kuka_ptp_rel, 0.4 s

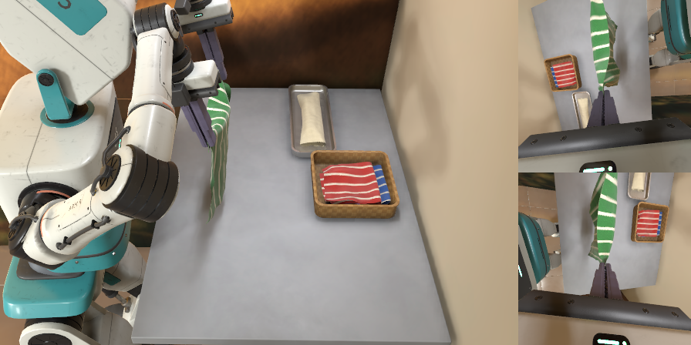R joints 136 24 -83 104 -57 99 9, 337 -48 302, 26 3 -97, 94 -23 24, 3. L joints 143 48 -97 108 -54 97 -34, 373 180 305, 23 -12 -97, -96 11 -24, 2. Torso joints 302. Base. Camera 357 -829 938, 8 72 -68, 99 -10 0

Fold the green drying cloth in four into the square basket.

R: PTP_REL {A1 -0.22, A2 0.37, A3 0.20, A4 2.54, A5 0.06, A6 -1.40, A7 -4.65}
R: GRIP(2.3)
L: PTP_REL {A1 2.44, A2 -1.47, A3 0.68, A4 0.31, A5 0.32, A6 2.66, A7 2.03}
L: GRIP(0.1)
